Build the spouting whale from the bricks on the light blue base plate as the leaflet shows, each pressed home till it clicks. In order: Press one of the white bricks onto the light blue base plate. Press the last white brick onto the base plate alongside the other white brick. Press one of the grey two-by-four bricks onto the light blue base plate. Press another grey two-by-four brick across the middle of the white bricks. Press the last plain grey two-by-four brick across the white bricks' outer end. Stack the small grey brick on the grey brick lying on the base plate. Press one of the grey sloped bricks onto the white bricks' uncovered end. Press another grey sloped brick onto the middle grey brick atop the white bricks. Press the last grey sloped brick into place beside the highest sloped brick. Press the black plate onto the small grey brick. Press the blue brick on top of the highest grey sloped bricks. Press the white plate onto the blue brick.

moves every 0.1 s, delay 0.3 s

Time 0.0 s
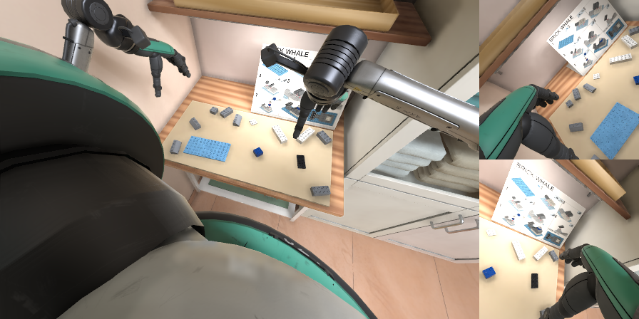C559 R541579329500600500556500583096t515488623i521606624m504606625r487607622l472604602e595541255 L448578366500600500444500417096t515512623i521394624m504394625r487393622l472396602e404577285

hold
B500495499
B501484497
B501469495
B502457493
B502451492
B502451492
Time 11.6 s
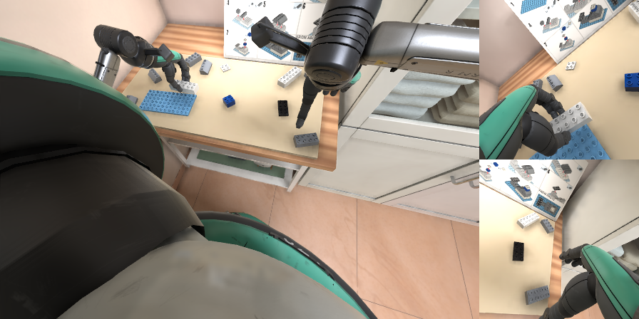C564 R534575319500600500556500583096t515488623i521606624m504606625r487607622l472604602e593523253 L442597369503600501469502405025t515475624i522435626m506435625r490458556l478459551e402579273

hold
hold
hold
L500500499
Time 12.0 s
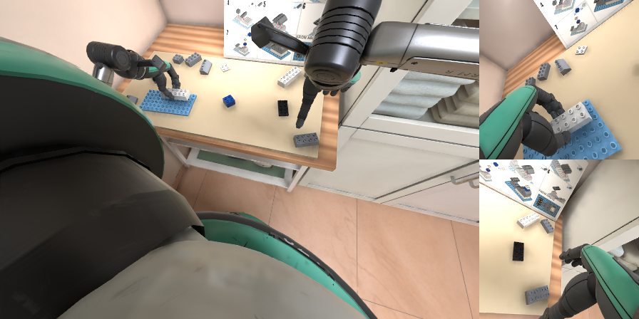C564 R534575319500600500556500583096t515488623i521606624m504606625r487607622l472604602e593523253 L434602367503600501478502403025t515475624i522435626m506435625r490457556l478459551e403581266

hold
hold
Lt508461483i497522492m499520490
hold
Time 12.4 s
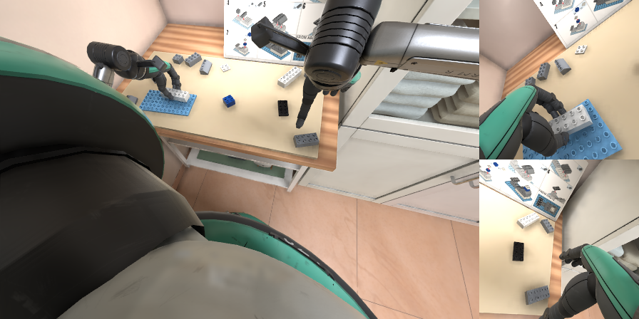C564 R534575319500600500556500583096t515488623i521606624m504606625r487607622l472604602e593523253 L434602367503600501478502403025t512475624i524435626m506434625r490457556l478459551e403581266

hold
hold
L500500500500497499500
L499501500500494497500t509460483i495521492
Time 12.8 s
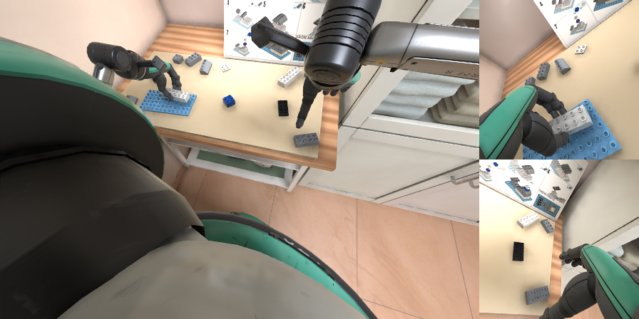C564 R534575319500600500556500583096t515488623i521606624m504606625r487607622l472604602e593523253 L434602367503600501478502403025t512475624i526436626m506434625r490457556l478459551e403581266

L499502499501493496500
L499501499501494497500
L500501499501496498500
L500501500
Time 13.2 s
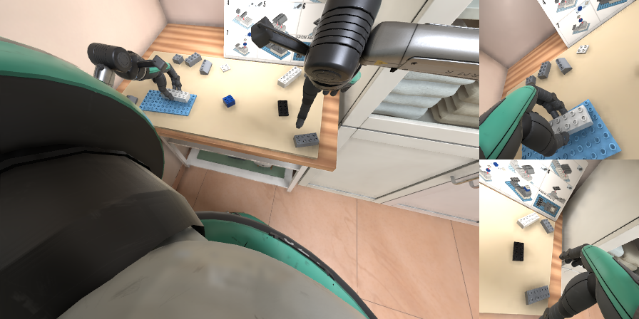C564 R534575319500600500556500583096t515488623i521606624m504606625r487607622l472604602e593523253 L434603367505600501482502402025t513475624i526436626m506434625r490457556l478459551e404582266

L500502500
L500503500
hold
Lt508460482i495522491
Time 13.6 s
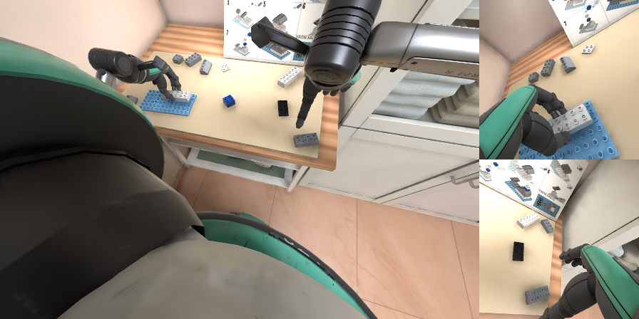C564 R534575319500600500556500583096t515488623i521606624m504606625r487607622l472604602e593523253 L434603366508600503488504401025t514475624i526435626m506435625r490457556l478459551e406583264

hold
hold
L498499501500503500500
L497498502500505500500
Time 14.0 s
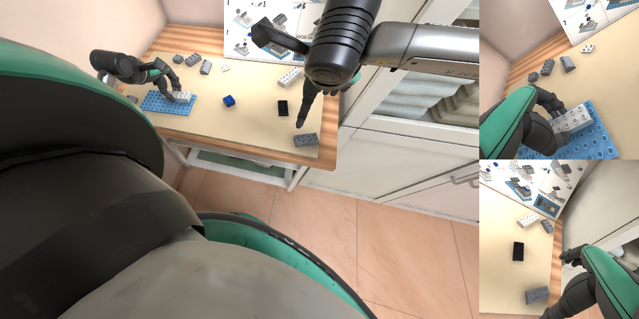C564 R534575319500600500556500583096t515488623i521606624m504606625r487607622l472604602e593523253 L434604366508600503488504401025t514475624i525435626m506435625r490457556l478459551e406584264

L497499501500504500500
L499501500
hold
hold
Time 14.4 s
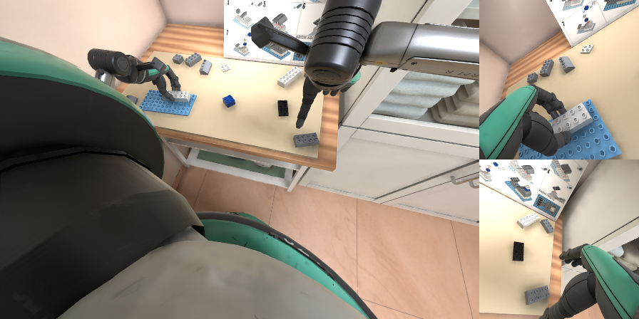C564 R534575319500600500556500583096t515488623i521606624m504606625r487607622l472604602e593523253 L433604367508600502484504401025t516475624i525435626m506435625r490457556l478459551e405583264

hold
L500499500500504500500
L500498500499508500500
L500499500
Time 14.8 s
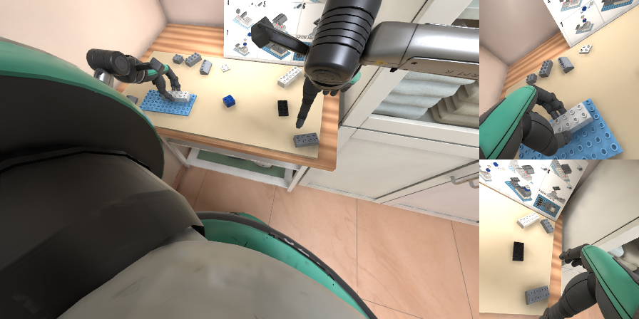C564 R534575319500600500556500583096t515488623i521606624m504606625r487607622l472604602e593523253 L433604367508600502483504402025t516475624i525435626m506435625r490457556l478459551e405583264

L500501500500502500500
hold
hold
Li496524490m499518492
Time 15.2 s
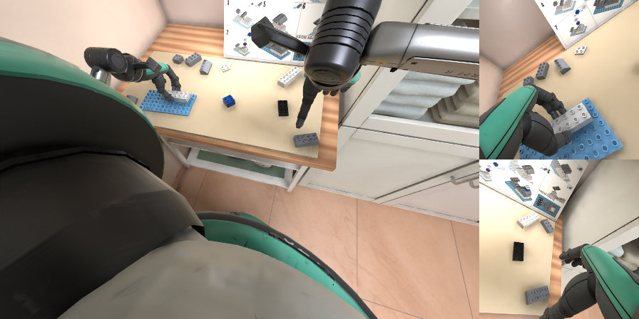C564 R534575319500600500556500583096t515488623i521606624m504606625r487607622l472604602e593523253 L433604367509600501476503403025t516475624i525435626m506435625r490457556l478459551e404582265

hold
L500501500
L500503500
L500506500
L500510500
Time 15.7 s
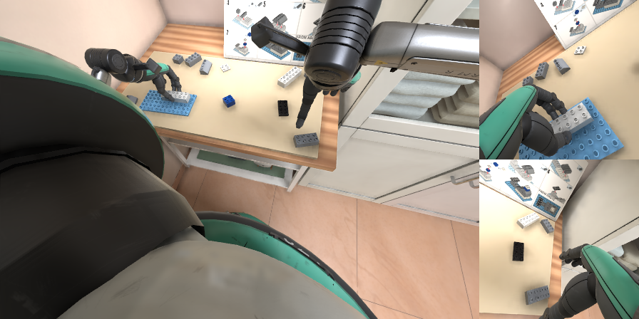C564 R534575319500600500556500583096t515488623i521606624m504606625r487607622l472604602e593523253 L433604367509600501476503403025t516475624i526435626m505436625r490457556l478459551e404582265

L500514499
L500517499
L499519500t504459482i494521492
L499519500
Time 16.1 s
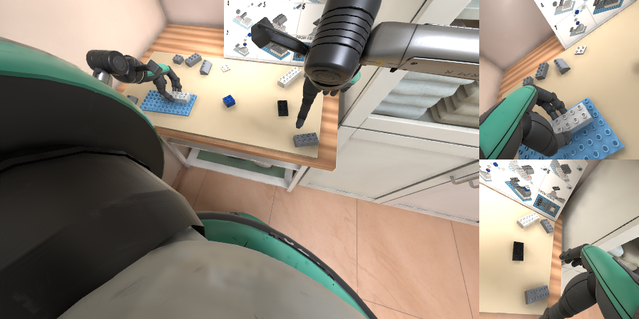C564 R534575319500600500556500583096t515488623i521606624m504606625r487607622l472604602e593523254 L433605368509600502476504403025t516476624i526436625m505436624r490457556l478459551e404582266

hold
hold
L498517500
L498516500t503468489i499517494m501513494
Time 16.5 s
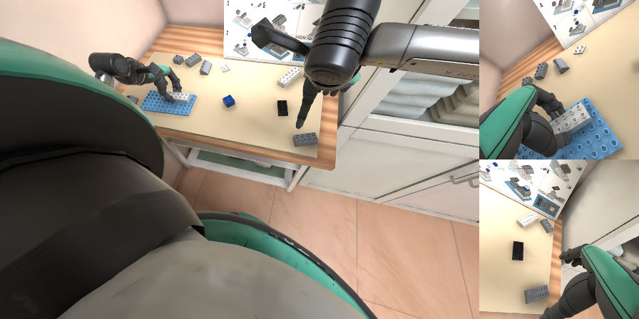C564 R534575319500600500556500583096t515488623i521606624m504606625r487607622l472604602e593523254 L433606368509600502475504403025t515476624i523436625m504436624r490457556l478459551e404582266

R499500503 L498510500t501489498i500506499m501505499
L498504500t500501500i499500500m499500500
L499503500t500501500i499499500m499499500
Lt500501500i499498500m499499500
L499501499t500501500i500498500m500498500
L500498499t499504500i500494500m500494500r500501501l500501501
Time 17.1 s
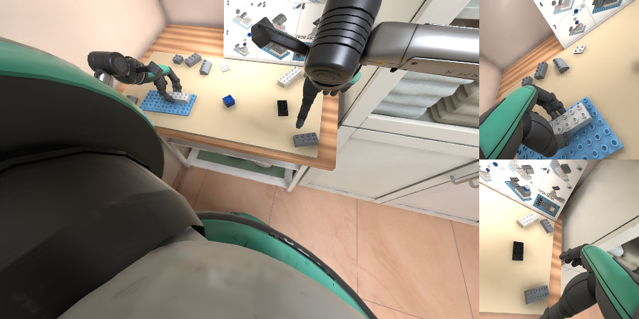C564 R534575319500600500556500583096t515488623i521606624m504606625r487607622l472604602e593523254 L433605367509600501475503403027t515477624i524435626m505435625r490457556l478459551e404582265

L502488500500501500500t499509500i500490500m501486500r500501502l501503503
L507477501t500512500i500485500m502483501r500502506l500501504
L523476505500504501500t500514500i500483500m502482501r500501504l500501503
L541482508500506501500t500515500i501483499m501483500r500503504l500499504
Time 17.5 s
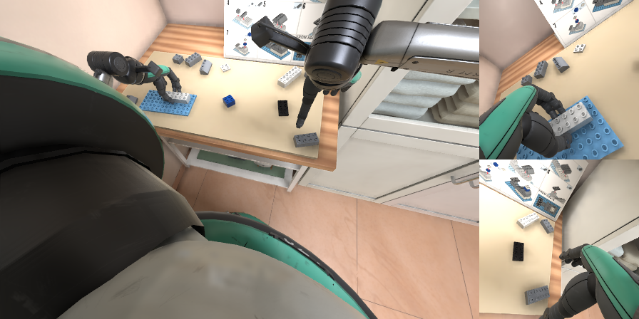C564 R534575319500600500556500583096t515488623i521606624m504606625r487607622l472604602e593523253 L433606367509600501476503403033t515480624i523431626m504432624r490457556l478459551e404582265

L551490510500508501500t500516500i501483500m500483500r500502503
L554496510500508501500t500516499i500487500m500484500r500501503l500500503
L555499510500508501500t500511499i500492500
L555500509500508501500i500494499r500500502
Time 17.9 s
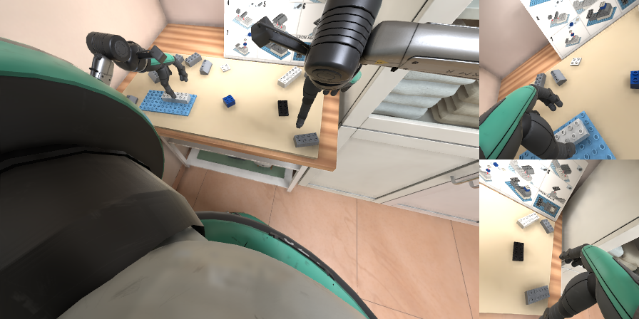C564 R534575319500600500556500583096t515488623i521606624m504606625r487607622l472604602e594523253 L442597369508600500470503405070t515496624i523411626m506410626r490460561l478461555e403580272

L554500509501508501500r500500502l501500501
L555500510501509501500r500499501l501500501
L555500510501509501500r500499501
L555500510501508501500
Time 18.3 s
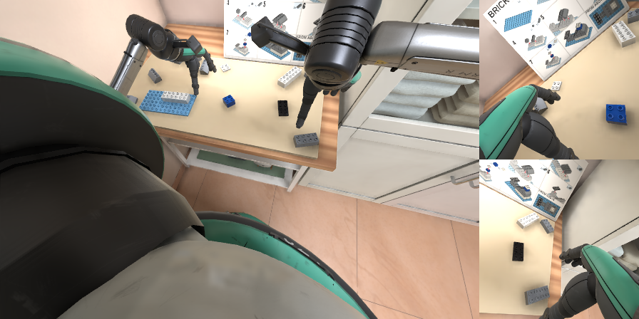C564 R534575319500600500556500583096t515488623i521606624m504606625r487607622l472604602e593523253 L465596373505600499459501409096t515512623i524396625m506395626r490461564l478461558e406578287

L555500510500508500500
L556499510500508500500
L556499510501509500500
L556499510502509500500
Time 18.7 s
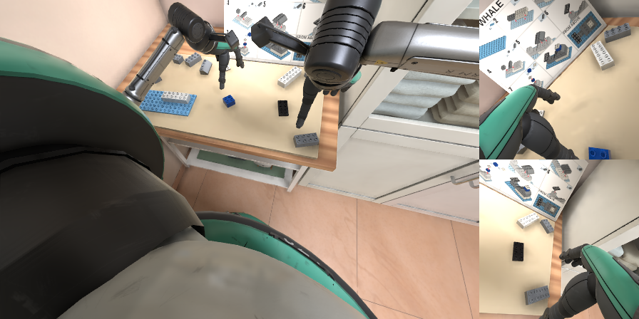C564 R534575319500600500556500583096t515488623i521606624m504606625r487607622l472604602e593523253 L487597377503600499449501414096t515512623i524396625m506394626r490460566l479461559e415576301

L557500510501509500500
L556500510501508501500
L552504509501508501500
L545508507501507500500
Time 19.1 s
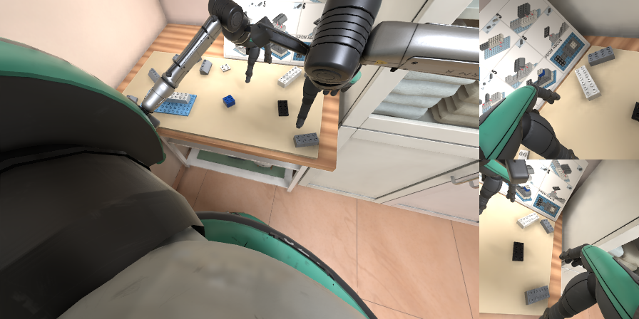C564 R534575319500600500556500583096t515488623i521606624m504606625r487607622l472604602e593523253 L510597381501600499439500421096t515512623i524396625m506394626r490460566l479461559e433576312

L531513505501505500500
L518514503
L508510501501501499500
L503504500
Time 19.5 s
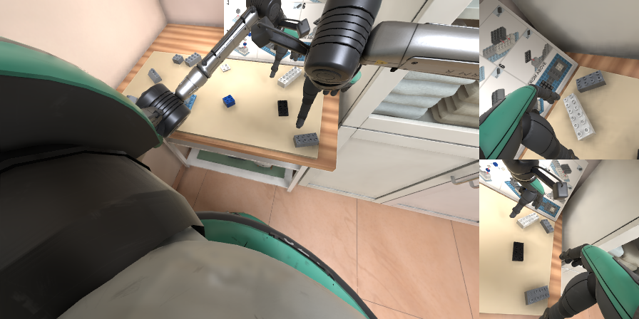C564 R534575319500600500556500583096t515488623i521606624m504606625r487607622l472604602e593523253 L531599385499600499430499428096t515512623i524396625m506394626r490460566l479461559e451574318

hold
hold
hold
hold
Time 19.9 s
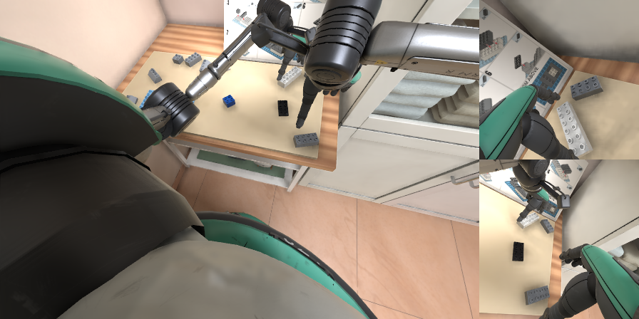C564 R534575319500600500556500583096t515488623i521606624m504606625r487607622l472604602e593523253 L536603386500600500429500430096t515512623i524396625m506394626r490460566l479461559e455574318

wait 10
Lt500507497i498491496m498491498
Lt499510496
hold
hold
Lm500499500
hold
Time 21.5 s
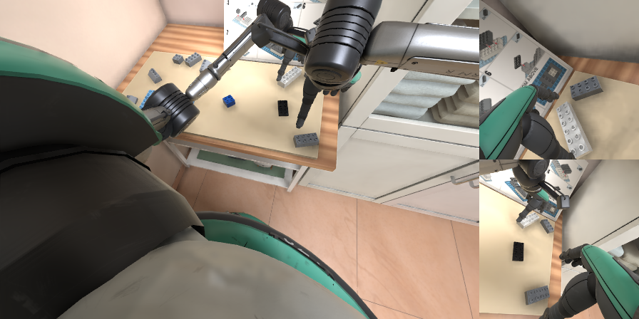C564 R534575319500600500556500583096t515488623i521606624m504606625r487607622l472604602e593523253 L536603386500600500429500430096t515517621i522392623m504387624r490460566l479461559e455574318

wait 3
L500504498
L499508496
L499512497
L500512499
hold
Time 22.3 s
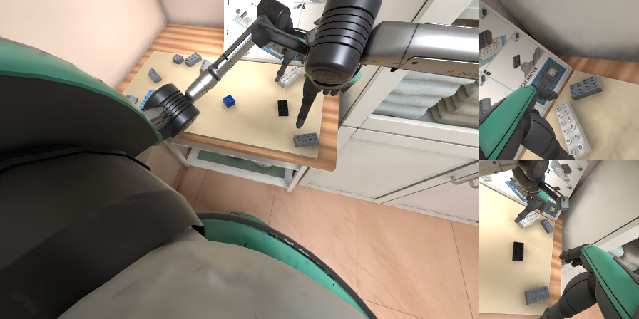C564 R534575319500600500556500583096t515488623i521606624m504606625r487607622l472604602e593523253 L536604386500600500429500430096t514522619i522391623m504385624r490460566l479461559e455574318

L500502500
hold
hold
Lt501486505i502508502m502514501
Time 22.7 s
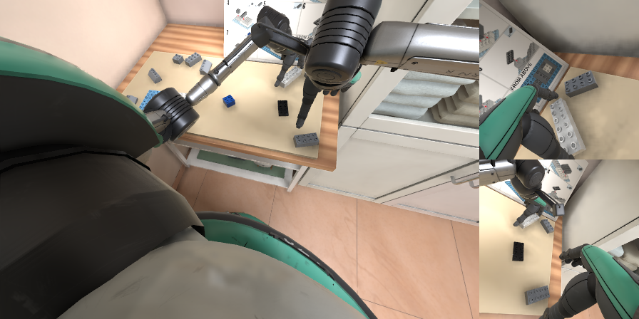C564 R534575319500600500556500583096t515488623i521606624m504606625r487607622l472604602e593523253 L536608385500600500429500430096t514522619i522391623m504385624r490460566l479461559e454576316

hold
Li502507501m502510501
Li501499500m501506501
Lt501497501i500496498m500506500
hold
Lt501496502m500501500
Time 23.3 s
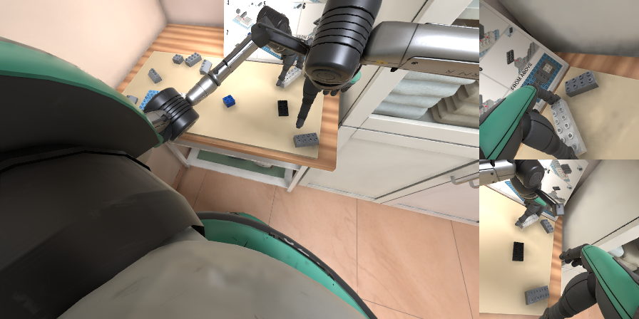C564 R534575319500600500556500583096t515488623i521606624m504606625r487607622l472604602e593523253 L536608385500600500429500430096t514512623i523401626m506398625r490460566l479461559e454576316

Lt500480505i500505502m500507501r500500499l500500499
Lt500463505i500513503m500515500r500500497l500500497
Lt501451501i499521503m500523498
L500498500i499521503m500524498r500500497
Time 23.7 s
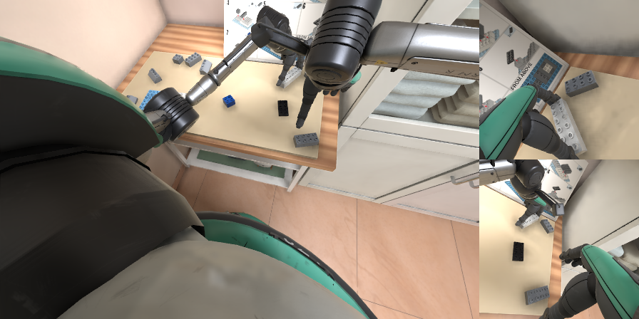C564 R534575319500600500556500583096t515488623i521606624m504606625r487607622l472604602e593523253 L536608385500600500429500430096t515512623i523399626m506402625r490460566l479461559e454576316

L500495500i499522503r500500497l501499498
L500489500t501455500m499525498l501499498
L500484500r500500497l501499498
L500485500l500500498
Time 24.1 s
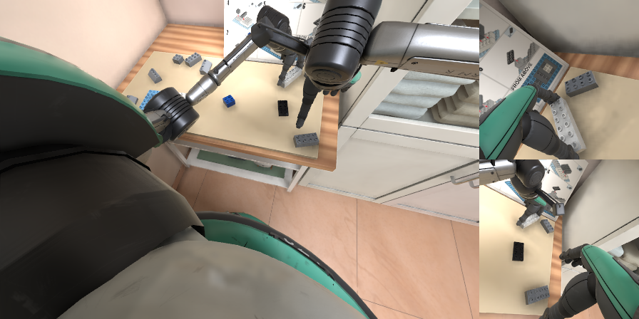C564 R534575319500600500556500583096t515488623i521606624m504606625r487607622l472604602e593523253 L536607385500600500429500430091t515507625i524400626m506401625r490460563l478460556e454576317

Lr500499497l500500498
L500498500
Lm500525498l500499498
Lr499499499
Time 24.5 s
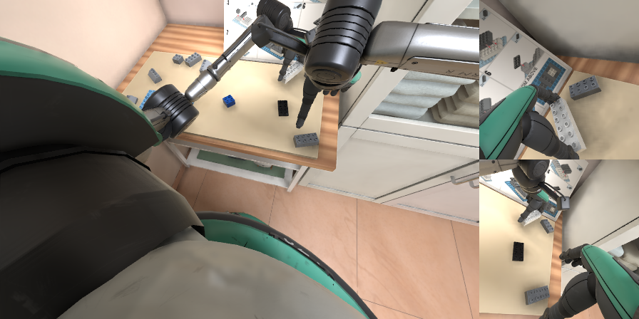C564 R534575319500600500556500583096t515488623i521606624m504606625r487607622l472604602e593523253 L536602385500600500429500430091t515507625i524400626m506401625r490460560l479459554e454574318

L497495498500501500500
L491486497500502500500
L479482494499505500500t500456500r500499499
L464485491499510500500
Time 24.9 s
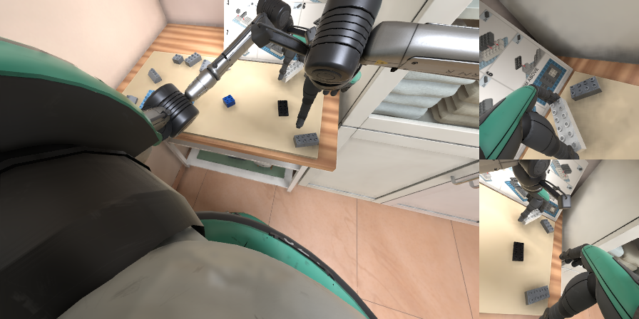C564 R534575319500600500556500583096t515488623i521606624m504606625r487607622l472604602e593523253 L536602385500600500428500430091t515507625i524400626m506401625r490459557l478459551e454574318

L454492488499513500500
L450496487500513500500
L450499486499513500500
L450500486499514500500
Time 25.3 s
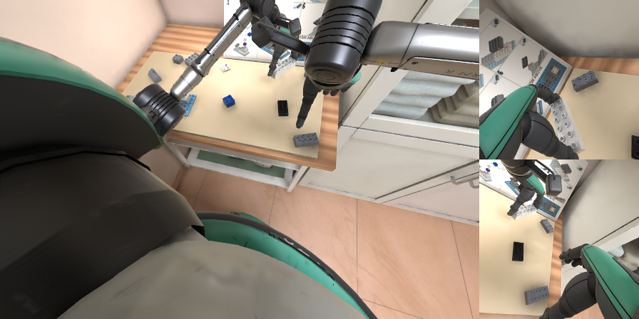C564 R534575319500600500556500583096t515488623i521606624m504606625r487607622l472604602e593523253 L525596382500600500422500438091t514507625i524401626m507401625r490458556l478458551e447574318

L450500487499514500500
L450500487499514500500t503456501r500499499
L450500487499514500500e466493482
L450500486499514500500e470494480
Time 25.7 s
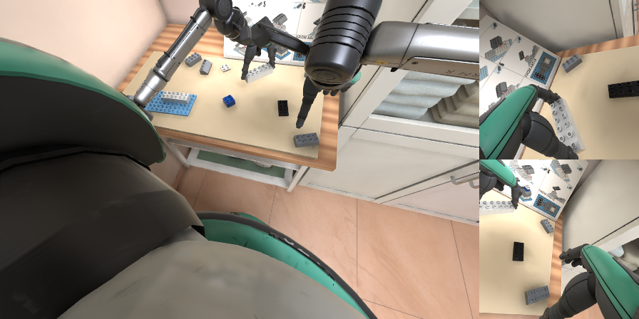C564 R534575319500600500556500583096t515488623i521606624m504606625r487607622l472604602e593523253 L504595377500600500411500454091t513507625i524401626m507401625r490458556l478458551e428573313

L449501486499514501500
L449500487499514501500
L450500487499514501500
L450500487499513500500
